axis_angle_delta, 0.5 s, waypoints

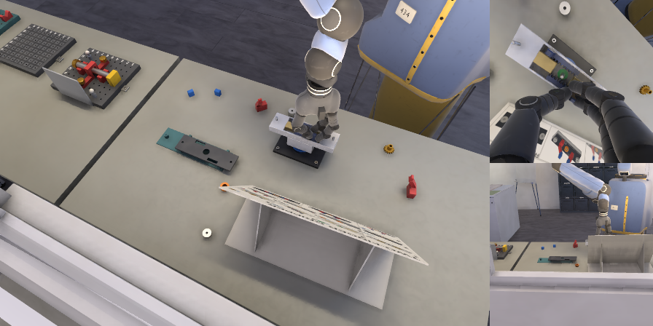R 611 27 964, -4 1 -100, -84 54 3, 0, tips 0 -10 177, 15 5 176, -15 13 178. Base. Camera 1088 376 1746, -29 -44 -85, -77 63 -6

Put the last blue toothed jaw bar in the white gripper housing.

position: 0.0 0.0 -0.1; gripper: 2.0; thumb: 0.0 -1.3 0.0; index: 0.0 1.3 0.1; middle: 0.0 1.0 0.0
base: 0.0 0.0 0.0
